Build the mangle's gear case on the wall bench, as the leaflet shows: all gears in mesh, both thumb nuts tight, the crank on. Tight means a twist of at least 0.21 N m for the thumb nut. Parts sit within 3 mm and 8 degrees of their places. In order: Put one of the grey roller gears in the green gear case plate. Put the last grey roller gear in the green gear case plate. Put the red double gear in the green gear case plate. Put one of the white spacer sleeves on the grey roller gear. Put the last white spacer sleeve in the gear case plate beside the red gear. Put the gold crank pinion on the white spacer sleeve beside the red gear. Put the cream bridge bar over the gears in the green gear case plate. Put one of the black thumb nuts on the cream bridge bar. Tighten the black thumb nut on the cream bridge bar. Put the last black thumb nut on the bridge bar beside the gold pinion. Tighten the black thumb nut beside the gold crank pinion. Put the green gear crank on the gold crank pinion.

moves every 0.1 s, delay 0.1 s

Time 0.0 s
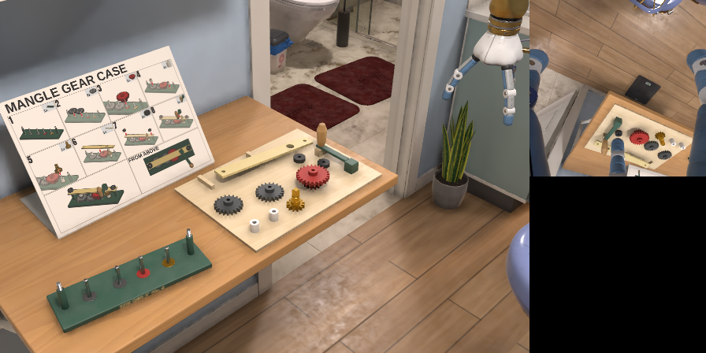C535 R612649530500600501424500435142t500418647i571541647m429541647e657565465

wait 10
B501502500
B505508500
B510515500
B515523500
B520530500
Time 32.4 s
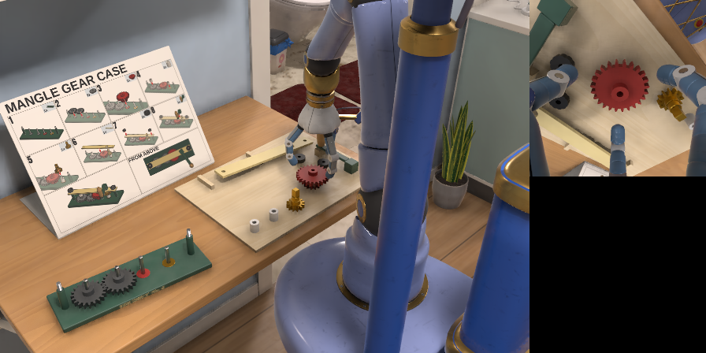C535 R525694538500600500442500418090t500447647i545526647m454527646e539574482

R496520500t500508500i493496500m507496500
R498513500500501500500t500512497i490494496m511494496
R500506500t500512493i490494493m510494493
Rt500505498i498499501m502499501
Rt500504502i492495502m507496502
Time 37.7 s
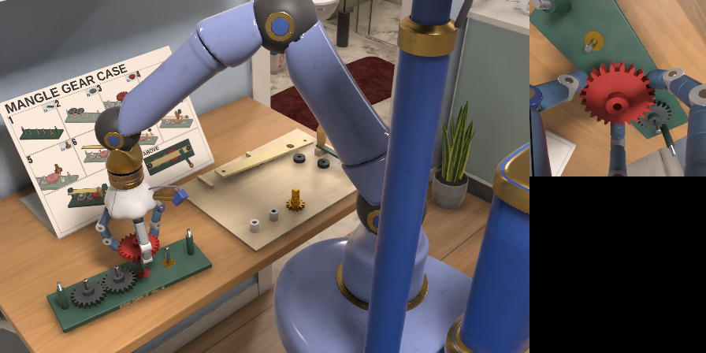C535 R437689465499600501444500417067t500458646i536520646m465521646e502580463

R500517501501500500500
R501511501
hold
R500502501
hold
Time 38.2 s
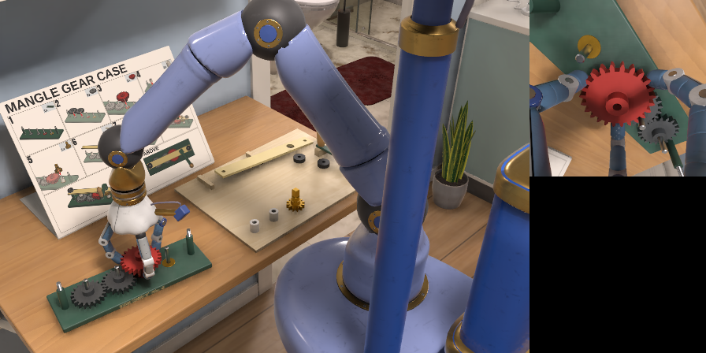C535 R437696465499600501445501417067t500458646i536520646m465520645e500581463

hold
R500499501500498500500m517488495
R500496501500494500500
R500496501501487499500
R500497501502481499500
R500501501501484499500
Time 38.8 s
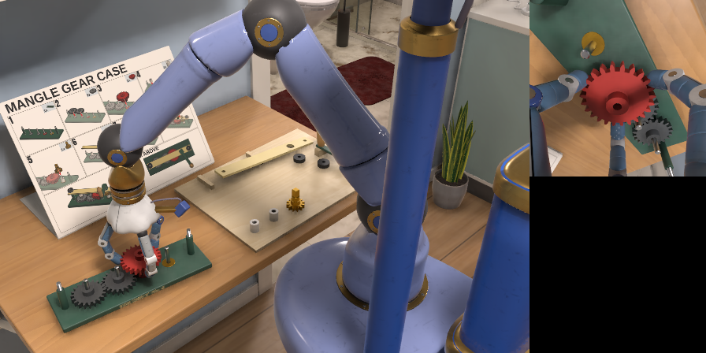C535 R437695465499600502460502409067t500458646i536520646m464520646e500582464

R500504501500491499500
R500506501500496500500
R500506501
hold
R500500501
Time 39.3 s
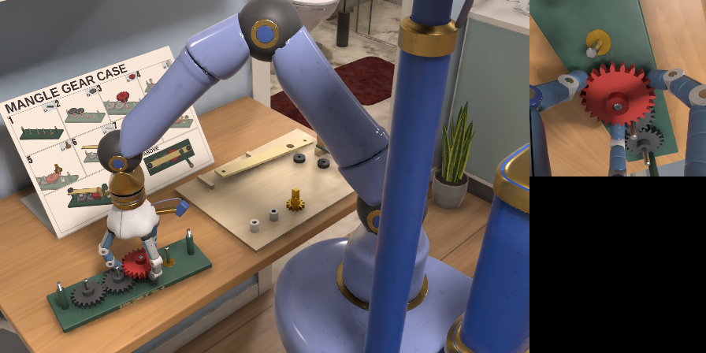C535 R437698465500600502468502405068t500457646i537521646m464521646e499583465

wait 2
R500501501t500507499i491495498m509494498
Rt500499500i500500501m501500500
Rt500499501i501500501m499500501
Rt500498501i501501501m499500501
Rt500498500i501500500m498500500
Rt500498500i501501500m498500500
Rt500494500i505503500m494503500
Ri506504500m493504500
Ri505503500m495503500
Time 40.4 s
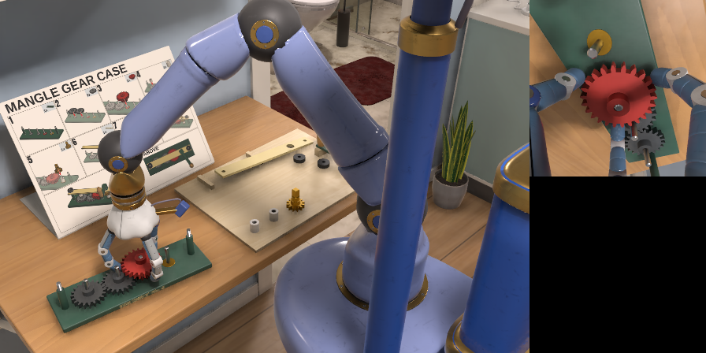C535 R437698466500600502467502405082t500451647i542524647m458524647e499583465

Ri502501500m498501500
R500497500
R500493500
R501486500
R502479500
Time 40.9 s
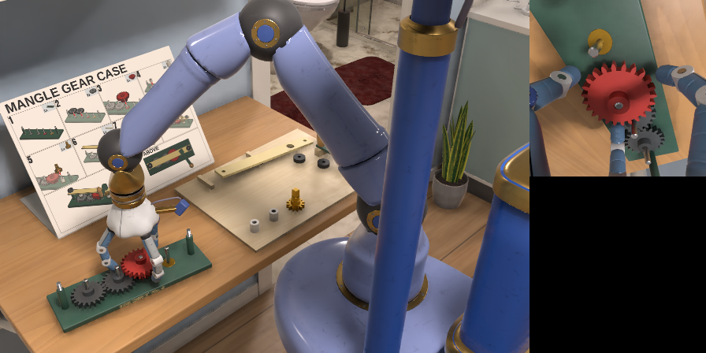C535 R437695466499600502467502405086t500450647i545526647m456525647e500582465

R509477505t500506500i495497500m505497500
R523481514500499499500t500511494i490495495m510495495
R537487523500498499500t500512492i490494493m511494493
R546492529499498500500t500511490i490494490m510494490
R551495532499498500500t500512491i489494490m511494490
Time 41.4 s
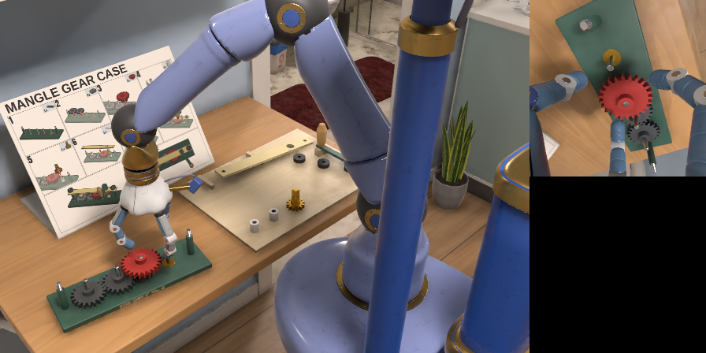C535 R448687472500600502469502405063t500461641i535520642m466520641e514574464

R554498534499498499500t500510493i490494492m510494492
R554500533499498499500i491495496m509495496
R553500533499498499500i498499499m502499499
R551501532500498499500t500502500i497498500m503498500
R547502529500498499500t500503500
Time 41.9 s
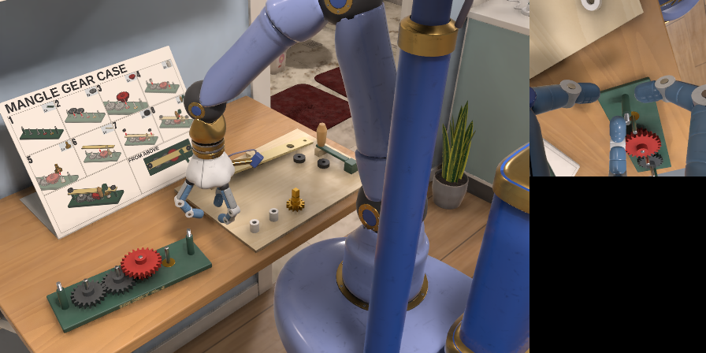C535 R476686489499600501473500404037t500473633i523513633m477513633e531568461

R539504524500498499500t500495503i496498499m504498499
R528506518t500502498i492495496m508496496
R516507511t500502499i498499499m502499499
R507508504t500508497i495497498m504497498
R502506501t500502500i504502502m496502502
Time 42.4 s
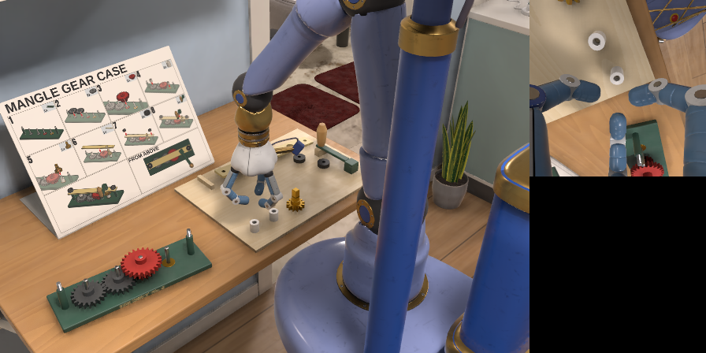C535 R492689498500600500475500403027t500475632i517510631m483510631e534567462

R500503500
R499501500
hold
hold
hold
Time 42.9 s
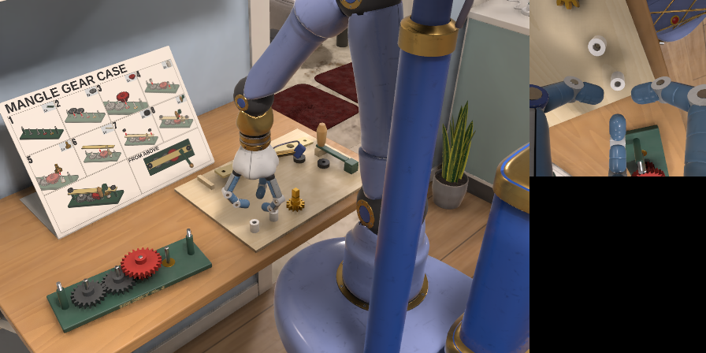C535 R492691498500600500475501403032t500476632i521512633m479512632e534568463

R498512500500501500500
R496525499499502500500
R495530500
R497527499500501500500t500503500i497499500m502499500
R499520499t500509500i492496500m507496500
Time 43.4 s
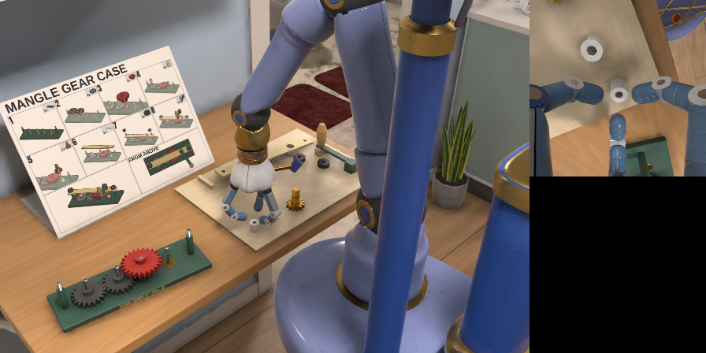C535 R490702498500600499473499404031t500476632i521512633m480512632e527572472

R500513500t500512500i489494500m510494500
R500506500t500508500i493496500m508496500
Rt500500499i498499498m502499498
Rt500500497i495497495m505497495
Rt500503496i492495493m508496493
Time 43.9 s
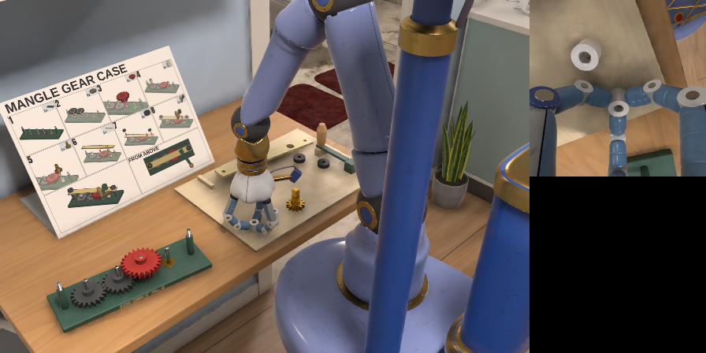C535 R490705498500600500473500404016t500484632i514508632m485508632e525573475

Ri493496494m507496495
Rt500505498i492496495m508496496
Ri492496496
R500499501
R500493500
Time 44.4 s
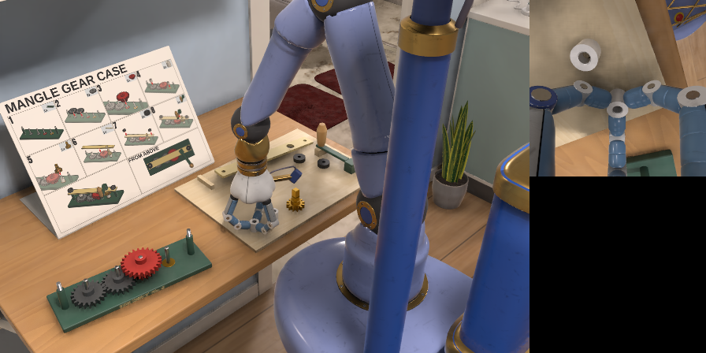C535 R490705498500600500473500404015t500485631i513508632m486507631e525573475

R500486500
R498476499
R496470497
R493473494
R490481494
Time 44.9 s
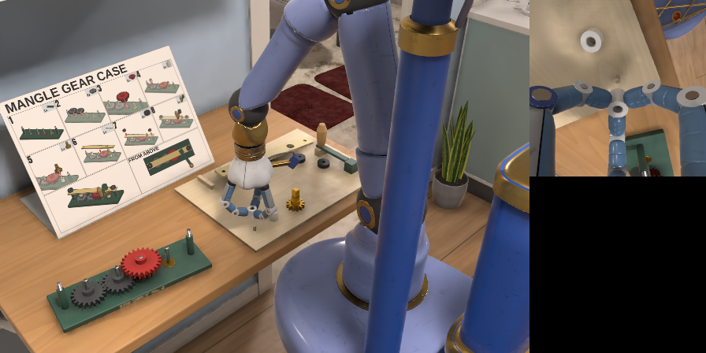C535 R489693497500600500473500404015t500485631i513507632m486507632e531569466

R490489495
R493494496
hold
hold
R500500500
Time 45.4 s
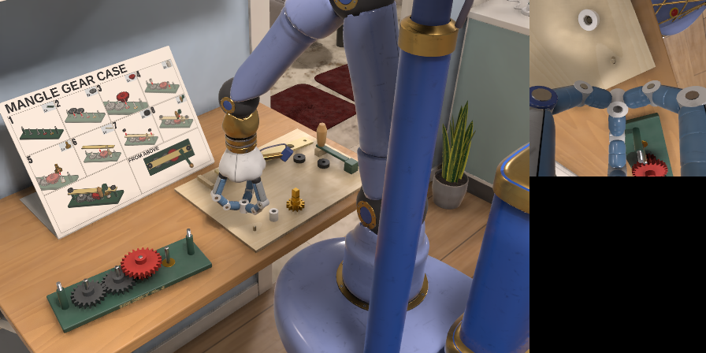C535 R486690495500600500472500404015t500485631i513507632m486507632e531568464

hold
R499499499
R494494495
R485489490500501501500
R472489482500503501500
R460492474500503500500
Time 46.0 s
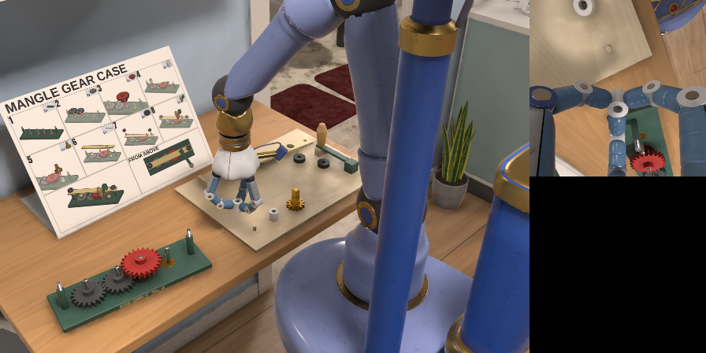C535 R479687491499600500471500404015t500485631i513507632m486507632e530568462

R452496469500503500500
R450499467500504500500
R449500467500504500500i493495495e468510502
R449501467499504501500
R449501466499504501500
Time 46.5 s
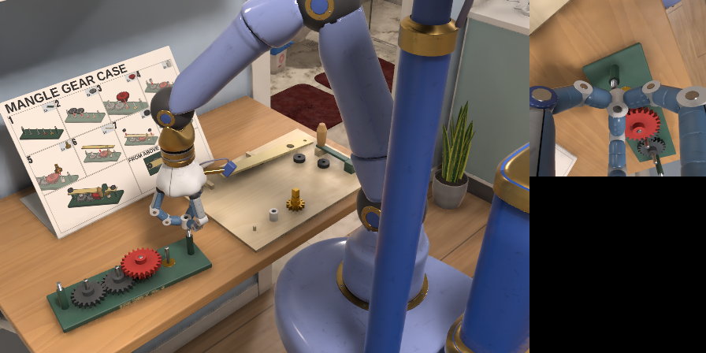C535 R452686475500600500464500407014t500485631i513507632m486507632e515573464

R450501467500504501500
R449501467500504501500
R450502467500504501500
R454501470500503501500
R459501474500503501500
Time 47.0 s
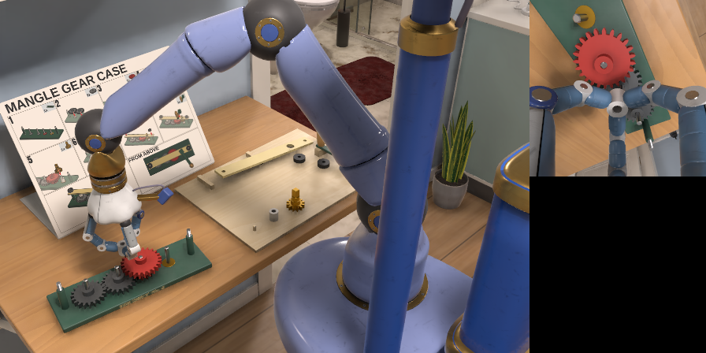C535 R426686458501600500458500409014t500484631i513507632m486507632e496583461

R468501479
R478501486500501501500
R486500492500501501500
R491500495
hold
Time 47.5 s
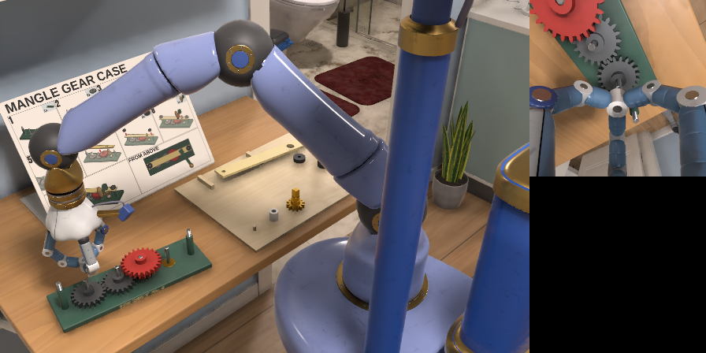C535 R415687451500600500455500411014t500484631i513507632m486507632e488590459

R499499499500500501500
hold
hold
R499509501
R499516501
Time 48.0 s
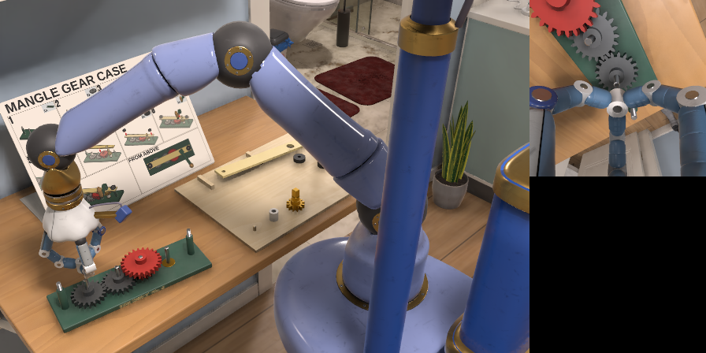C535 R414688451499600500455500411014t500484631i513507632m486507632e487591458

R499517501
R499514501499500500500
R500515500
R500515500
R500512500
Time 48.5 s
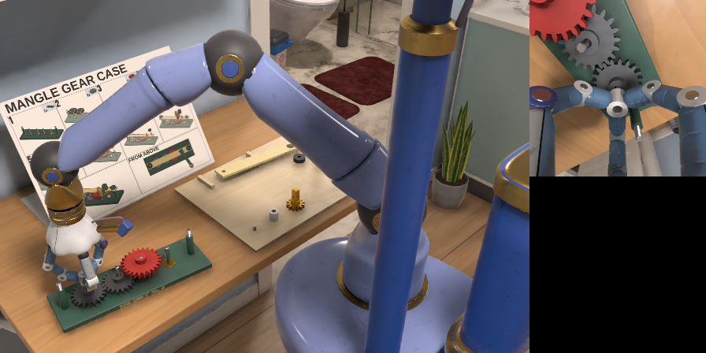C535 R414697451500600499455499411014t500484631i513507632m487507631e484594459

R500509501
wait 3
Rt500504498i495496497m505496497
R500500500t500501499i498499499m502499499
Rt500499500i501500500m499500500
Rt500498500i501501500m499501500
Rt500498500i501501500m498501500
Rt500498500i502501500m498501500
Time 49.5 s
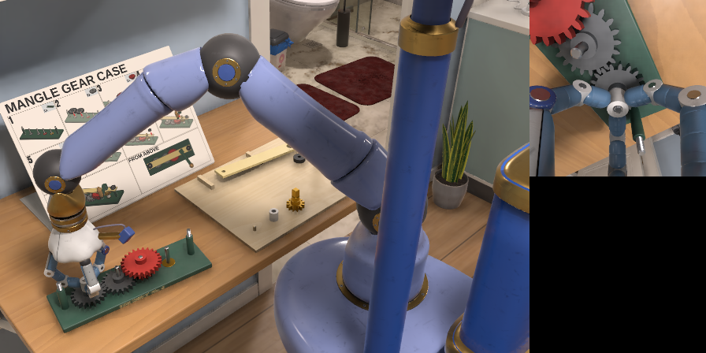C535 R414699451500600499455499411019t500482631i515508632m485508632e483595460

Rt500497500i503502500m497502500
hold
Rt500498500i502502500
Rm498501500
R500499500t500499501i501501500m499501501
R500494500t500499501
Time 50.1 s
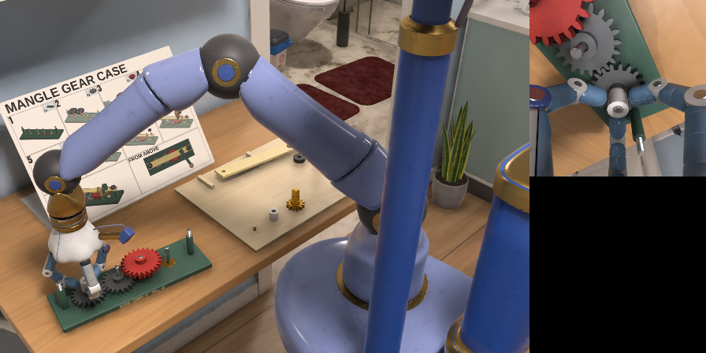C535 R414699451500600499455499411026t500479632i518510632m482510632e483595460

R502489501
R508482506
R518478512t500498500i502501500m498501500
R533481522500498500500
R545487531t500498500
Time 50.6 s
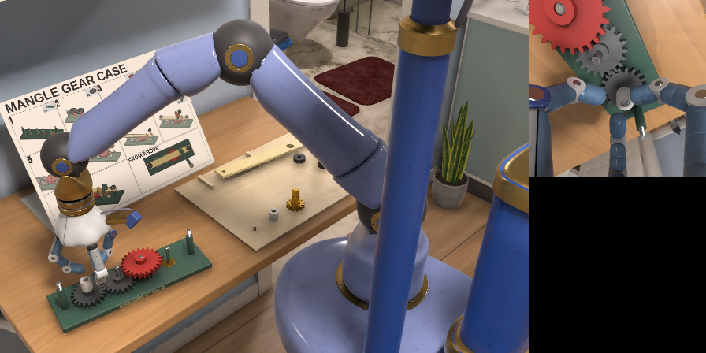C535 R424690457499600500457499410030t500477632i520511632m480512633e492587462

R552493535500497499500
R554497536500497499500
R554499535500498499500
R553499536500498499500
R554500536500497499500
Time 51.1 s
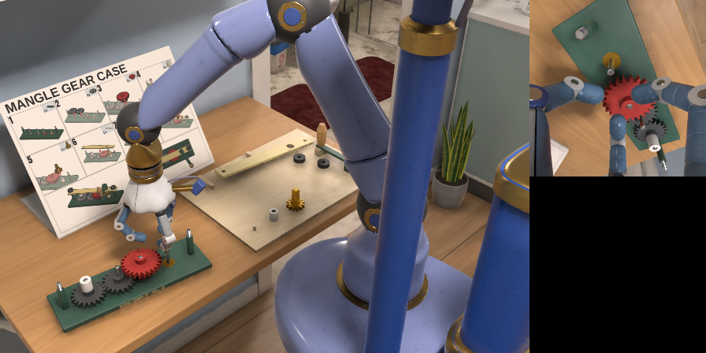C535 R453689476499600500461499408031t500476632i521512632m479512633e513575466

R554500536500497499500
R554500536500497499500
R554500536
R554500536500498499500
R553500536500497499500
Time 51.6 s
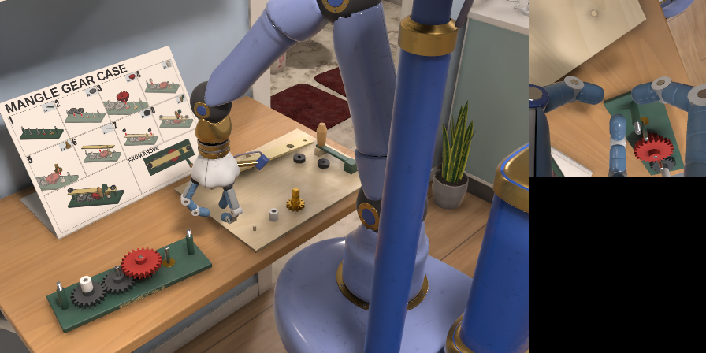C535 R481689494499600499465499406031t500476632i521512632m479512633e529569464

R551501535500497499500
R547502532
R537502525501498499500
R526503518
R515504510
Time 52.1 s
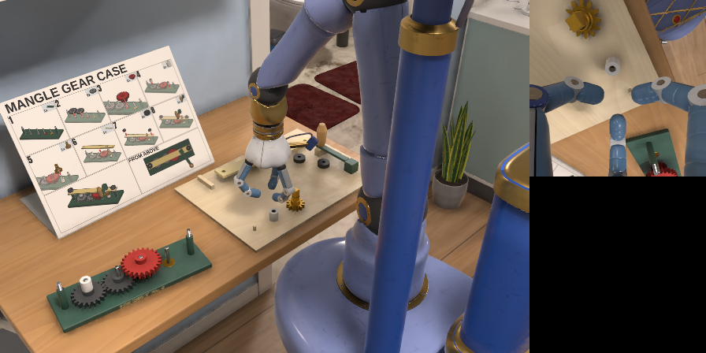C535 R500690506499600500468499405031t500476632i521512632m479512633e537568465

R507505505
R502504502
hold
hold
hold
hold
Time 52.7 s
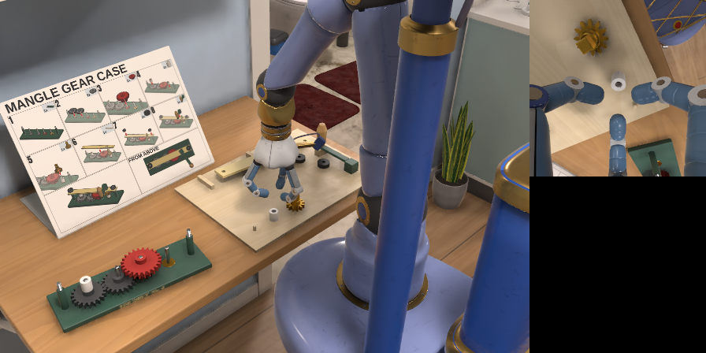C535 R502691507500600500468500405031t500476632i521512632m479512633e536568466

R498512499
R496524499
R496529499
R498526499t500503500i498499500m503499500
R499519499t500509500i493496500m507496500
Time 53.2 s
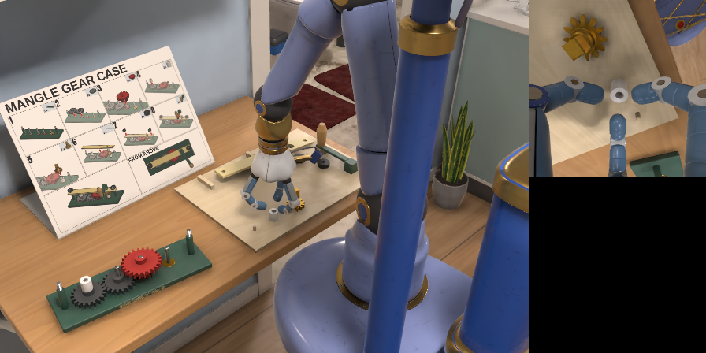C535 R501702507500600499468499405031t500477632i520512632m480512633e532572475

R500512500t500512500i490494500m510494500
R500505500t500505500i494497500m505497500
Rt500500499i497499498m503498498
Rt500501497i495497495m506497495
R500501500t500504496i492496493m508495493
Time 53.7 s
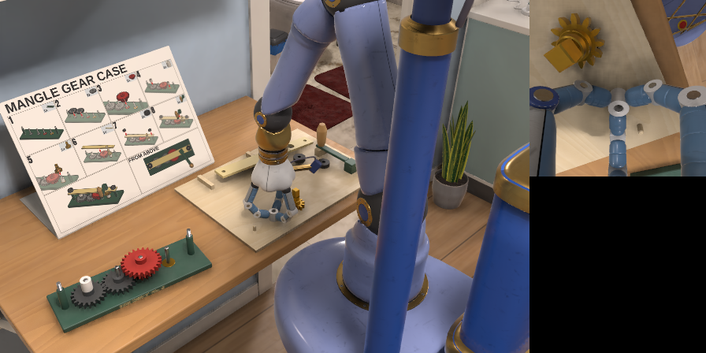C535 R501705507500600500468500405016t500484632i514508632m486508633e530573477

Ri493496495m508496494
hold
Rm507497496
R500498500
R500493500
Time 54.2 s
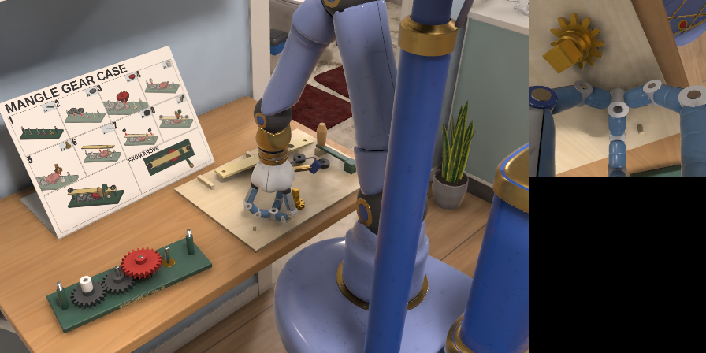C535 R501705507500600500468500405015t500485631i514507631m486507631e530573477

R500486500
R498476498
R496469497
R492473495
R490481494
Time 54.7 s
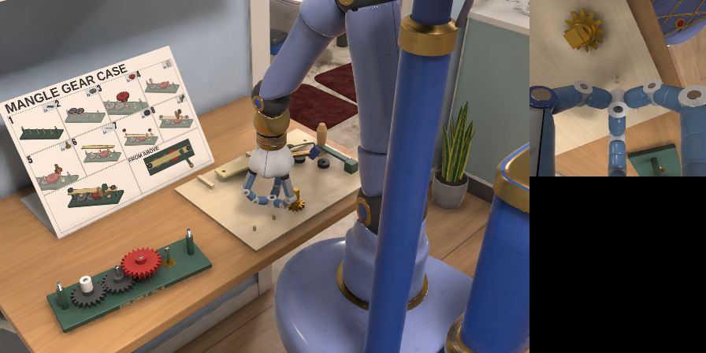C535 R499693506500600500468500405015t500485631i514507631m486507631e535569468

R491489494
R493494495
hold
R499499500
hold
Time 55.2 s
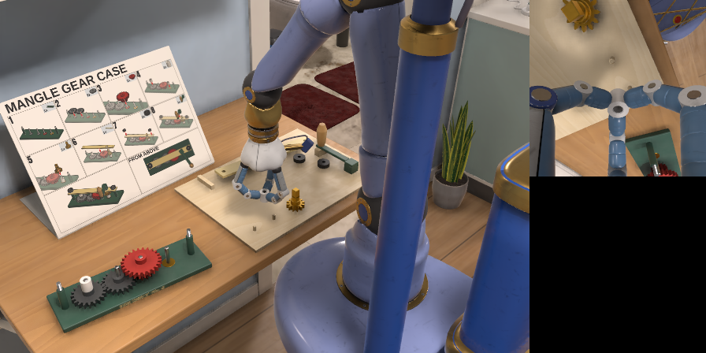C535 R496690504500600500468500405015t500485631i514507631m486507631e535568465

hold
R494494496
R485488490500501500500
R472488480500502500500
R460492473500503500500
R453495469500504500500
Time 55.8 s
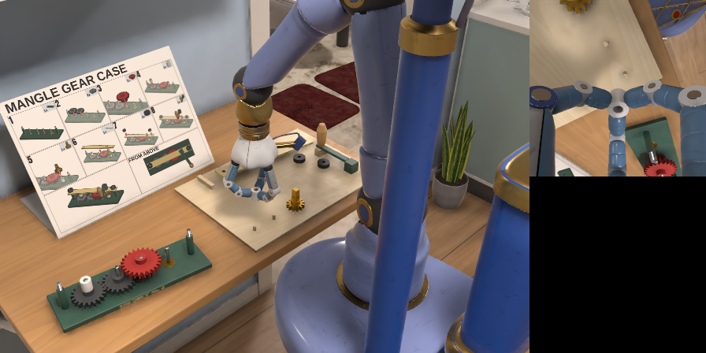C535 R488686498500600500466500406015t500485631i514507631m486507631e533568462

R450497467499505500500
R450499466499505500500
R450500466500504501500
R454501469500504501500
R459501472499504501500e473510500
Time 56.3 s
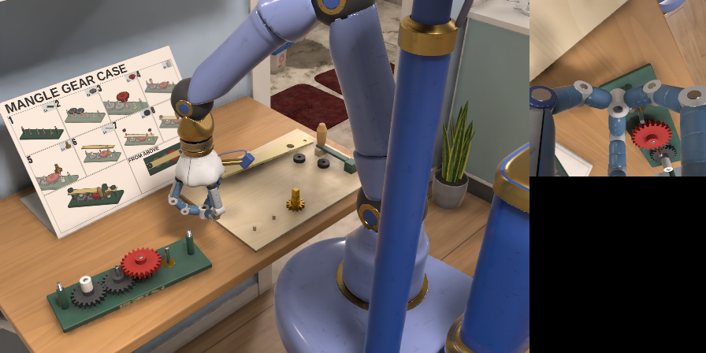C535 R461685481500600501459501409015t500485631i514507631m486507631e520572465

R469502479
R478502485500502501500
R487503492
R494504496
R498503499
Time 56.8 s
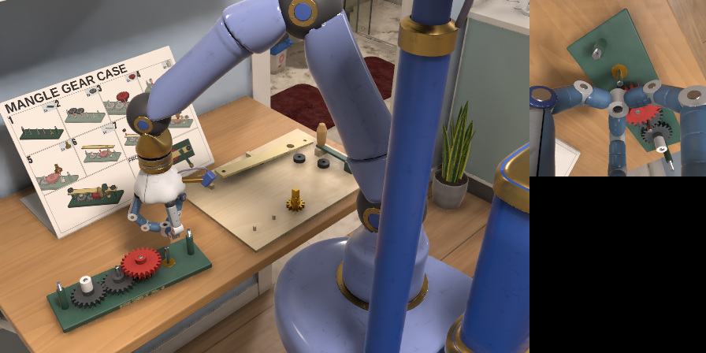C535 R448687473500600500455500411015t500485631i514507631m486507631e512575465

hold
hold
hold
R501507500
R501514500
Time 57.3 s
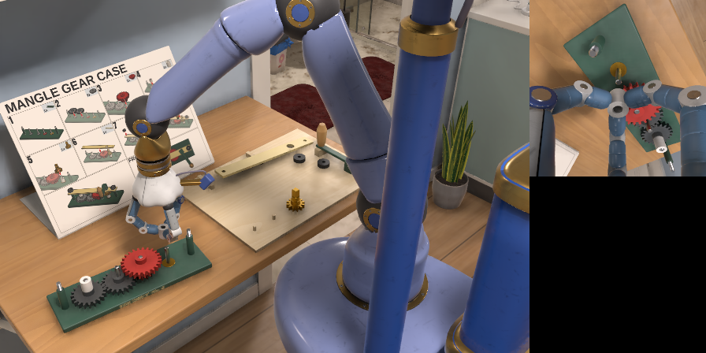C535 R448688473500600500455500411015t500485631i514507631m486507631e511575465

R500516500
R500514500i495496496
R501513500
R501512500
R500510499
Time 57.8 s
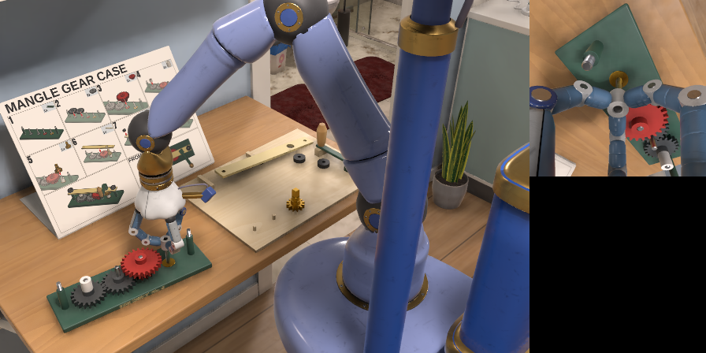C535 R448696473500600500455500411015t500485631i514507631m487507631e508578467

R500507500
hold
R500501500
hold
hold
R500500501500500499500t500503498i495497497m505498497
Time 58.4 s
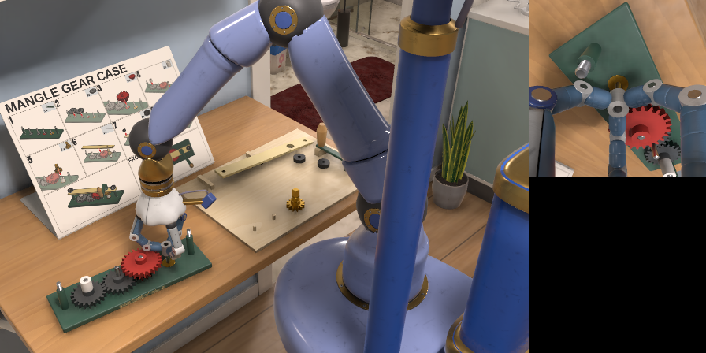C535 R448698473500600500455500411015t500485631i515507631m487507631e506579468

R500499501t500501499i498499499m502499499
Rt500499500i501500500m499500500
Rt500498500i501501500m499500500
Rt500498500i501501500m498501500
Rt500497500i502501500m498501500
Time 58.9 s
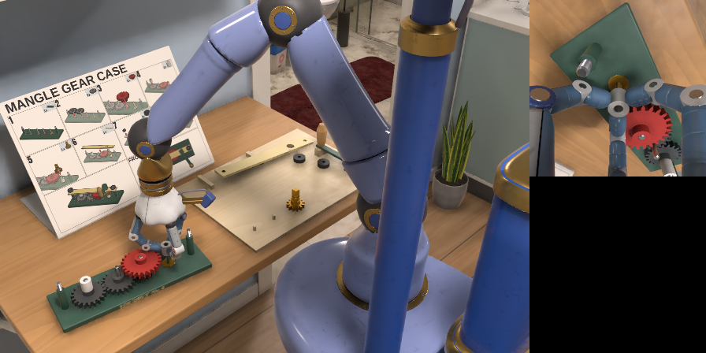C535 R448697473500600500455500411018t500483631i516508631m485508632e506579468

Ri502501500m497502500
Rm498501500
Rt500498500i501501500m498501500
Rt500498501i501501501m498501501
R500499500i501501501
R500495500t500499501i501501501
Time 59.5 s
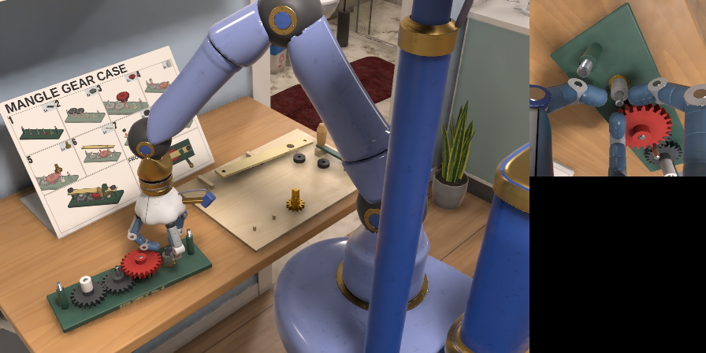C535 R448697473501600500455500411025t500479632i518510632m482510632e506579468

R500489500
R501482500i500501500
R503477501t500498500i502502500m498502500
R513480508
R526487518500501500500
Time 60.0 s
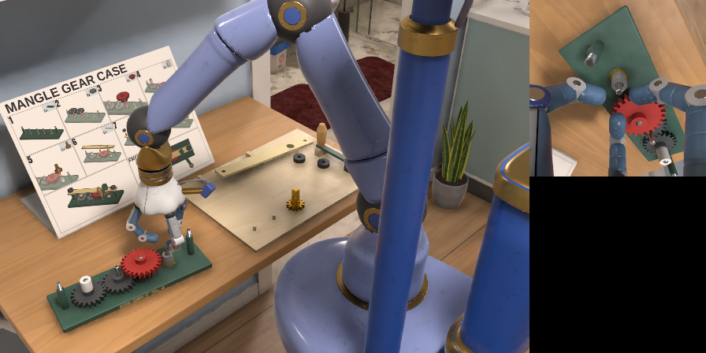C535 R449689473500600500455500411029t500478632i519511632m481511632e512575465

R539494528500502500500
R547498534500502500500
R551499537500502500500
R552499537500502499500
R553500537500502499500
